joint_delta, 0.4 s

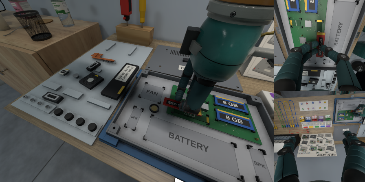R joints 150 92 -101 89 -61 115 119, 398 -388 484, 0 0 -100, 0 100 0, 126, tips 0 -75 146, 12 74 147, -12 74 147. L joints 101 30 -93 113 -98 72 -75, 332 -19 61, -1 0 -100, -100 0 1, 5, tips 0 12 146, 12 -10 147, -12 -10 147. Torso joints 453. Base. Head 22 49. Camera 179 29 236, 61 24 -75, 37 -93 0

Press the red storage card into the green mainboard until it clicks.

R499500499500500499499500 L493452498444495495492495t500488495i500508497m500508497 B500500500
